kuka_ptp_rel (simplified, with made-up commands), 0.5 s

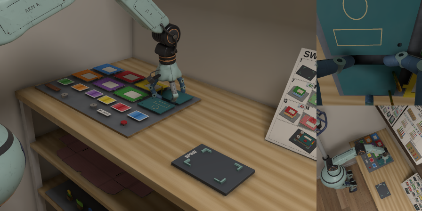R joints 7 52 73 2 41 -70, 619 -76 17, 11 -1 -99, 47 88 4, 84, tips 0 -36 137, 31 17 137, -68 39 146. Torso joints 272. Base. Camera -264 -878 580, 64 62 -44, 70 -71 2

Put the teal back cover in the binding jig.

PTP_REL {A1 0.19, A2 -2.02, A3 0.68, A4 0.03, A5 1.33, A6 -0.18}
GRIP(69.1)
SET_middle({middle_x 0.6, middle_y -1.4, middle_z 1.9})
